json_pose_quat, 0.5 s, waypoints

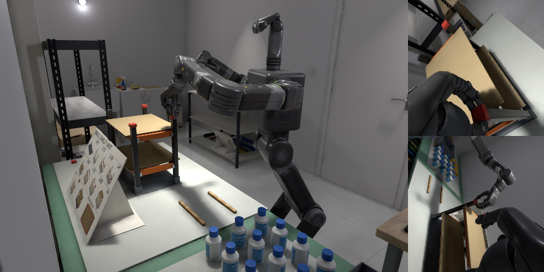R 303 -373 409, 46 29 -84, -6 95 30, 96, tips 15 -12 123, 23 106 124, 7 106 125, -10 40 66, -21 39 59. L 441 57 330, 7 19 -98, -45 88 14, 21, tips 15 -29 124, 23 -64 125, 6 -65 125, -10 -41 57, -21 -38 54. Base. Camera 463 1211 598, -12 -95 -30, -99 13 0
{"right": {"position": [0.303, -0.373, 0.409], "rotation": [0.240, 0.005, 0.958, 0.155], "gripper": 0.096, "thumb": [0.015, -0.012, 0.123], "index": [0.023, 0.106, 0.124], "middle": [0.007, 0.106, 0.125], "ring": [-0.010, 0.040, 0.066], "little": [-0.021, 0.039, 0.059]}, "left": {"position": [0.441, 0.057, 0.330], "rotation": [0.056, -0.230, 0.968, 0.083], "gripper": 0.021, "thumb": [0.015, -0.029, 0.124], "index": [0.023, -0.064, 0.125], "middle": [0.006, -0.065, 0.125], "ring": [-0.010, -0.041, 0.057], "little": [-0.021, -0.038, 0.054]}, "base": [0.000, 0.000, 0.000]}

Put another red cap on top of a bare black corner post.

{"right": {"position": [0.303, -0.374, 0.409], "rotation": [0.240, 0.005, 0.958, 0.156], "thumb": [0.016, -0.012, 0.123]}, "left": {"position": [0.442, 0.059, 0.325], "rotation": [0.014, -0.231, 0.973, 0.018], "gripper": 0.006, "thumb": [0.017, -0.048, 0.118], "index": [0.022, -0.054, 0.122], "middle": [0.006, -0.057, 0.122], "little": [-0.020, -0.038, 0.054]}}
